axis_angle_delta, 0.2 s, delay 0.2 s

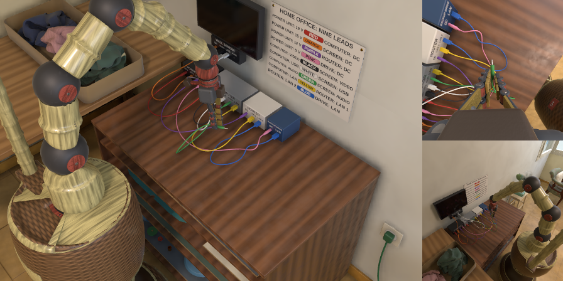R 565 -34 845, 4 -10 -99, -88 -47 1, 9. Base. Camera -301 -990 2063, 46 53 -71, 73 -68 -2

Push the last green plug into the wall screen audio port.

position: 6.7 8.3 0.8; rotation: 0.02 0.01 1.00 22.5; gripper: 0.4
base: 0.0 0.0 0.0
